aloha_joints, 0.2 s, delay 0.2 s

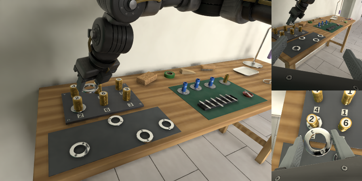R joints 104 46 -108 98 -73 -25 -15, 647 -405 142, 52 -24 -82, -42 -91 0, 54. L joints 62 36 -48 89 -54 43 -134, 547 80 242, -17 -98 -7, -98 18 -12, 110. Torso joints 670. Camera 369 -23 394, 26 -82 -51, -94 -34 6
[1.075, 0.627, -0.845, 1.548, -0.934, 0.749, -2.335, 1.00, 1.823, 0.801, -1.878, 1.704, -1.269, -0.440, -0.269, 0.49, 0.670]

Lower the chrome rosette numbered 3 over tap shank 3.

[1.074, 0.628, -0.846, 1.548, -0.934, 0.749, -2.336, 1.00, 1.886, 1.038, -1.902, 1.755, -1.238, -0.422, -0.431, 0.41, 0.671]
